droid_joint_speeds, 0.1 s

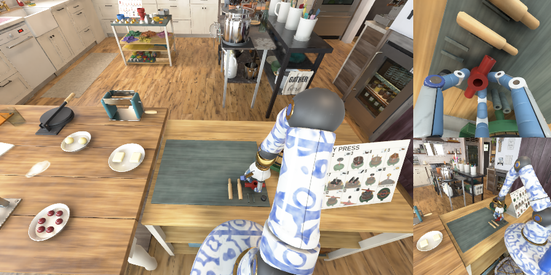R joints 12 38 2 123 -4 20 -6, 432 -70 33, 0 0 -100, 100 -2 0, 32, tips 0 -34 147, 17 10 147, -16 9 147. Torso joints 572. Base. Camera 19 153 795, 68 1 -74, 2 -100 0

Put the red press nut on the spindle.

[0.00, 0.00, 0.00, 0.00, 0.00, 0.00, 0.00, 0.98, 0.000, 0.108, -0.049, -0.115, -0.061, -0.101, 0.115, -0.073, -0.100, 0.000, 0.000, 0.000, 0.00]
